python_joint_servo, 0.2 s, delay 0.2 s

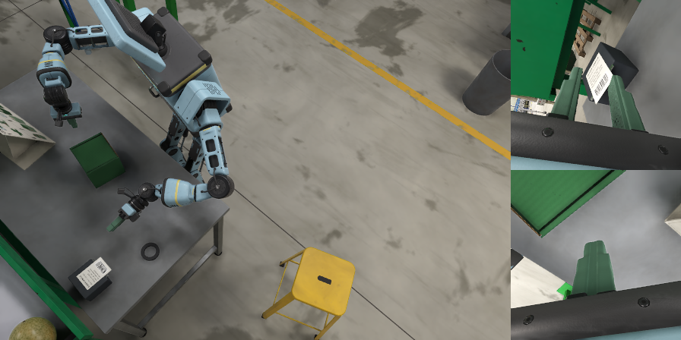R joints 108 30 -89 99 92 -92 3, 473 -115 232, 0 -1 -100, 91 -41 0, 0. L joints 54 65 -63 110 -17 -48 18, 580 378 164, 96 10 -27, -23 -28 -93, 30. Torso joints 480. Base. Camera 527 1043 1647, -35 -31 -88, -78 62 9
right.servo_j([1.890, 0.518, -1.561, 1.727, 1.608, -1.599, 0.056])
right.gripper.move(0.000)
left.servo_j([0.949, 1.129, -1.103, 1.927, -0.298, -0.842, 0.314])
left.gripper.move(0.030)
torso.move(0.480)
base.move(0.000, 0.000, 0.000)

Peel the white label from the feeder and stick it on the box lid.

right.servo_j([1.886, 0.517, -1.563, 1.724, 1.607, -1.597, 0.054])
left.servo_j([1.197, 1.195, -1.270, 1.664, 0.137, -0.574, -0.150])
torso.move(0.481)
